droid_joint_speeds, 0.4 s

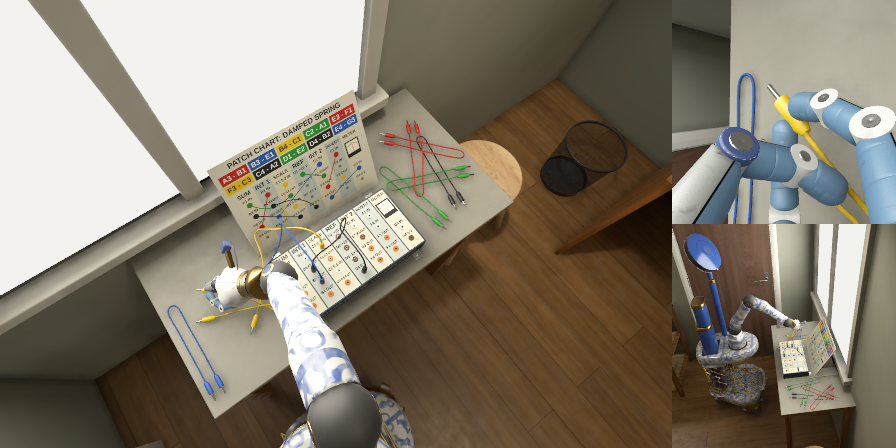R joints 31 26 19 108 60 41 67, 600 24 57, 48 57 -67, -40 -53 -74, 19, tips 0 28 102, 12 5 146, -9 6 145. Torso joints 329. Base. Camera 264 -94 995, 30 -22 -93, -58 -82 1

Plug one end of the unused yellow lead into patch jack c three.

[-0.16, -0.55, -0.32, -0.22, -1.02, 0.33, 0.47, 0.89, 0.000, 0.000, 0.000, 0.000, 0.000, 0.000, 0.000, 0.000, 0.000, 0.000, 0.000, 0.000, 0.000]
